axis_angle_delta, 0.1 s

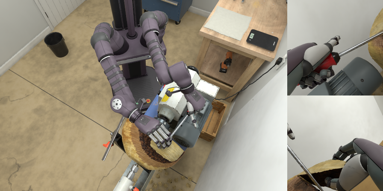R 917 -37 1260, 68 36 -64, 46 47 75, 30, tips 15 17 139, 21 64 141, 4 60 141, -12 56 136, -28 58 121. L 806 138 1178, 19 -1 -98, -85 -50 -16, 0, tips 71 -110 88, 21 -24 67, 5 -26 56, -11 -25 50, -26 -26 64. Camera 1102 -148 2053, -47 9 -88, 24 97 -3

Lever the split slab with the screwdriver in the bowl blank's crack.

right position: -1.2 -1.0 0.6; rotation: 0.67 -0.74 0.00 4.9; gripper: 1.5; thumb: 0.3 3.9 -1.3; index: -0.2 -2.3 -0.9; middle: 0.0 -1.4 -0.6; ring: 0.1 -0.6 -0.2; little: 0.0 0.0 0.0
left position: -0.6 -0.5 0.9; rotation: 0.82 -0.56 0.12 4.1; thumb: 0.0 0.0 0.0; index: 0.0 -0.3 -0.3; middle: 0.0 -0.3 0.1; ring: -0.1 -0.1 -0.2; little: 0.0 -0.2 -0.3
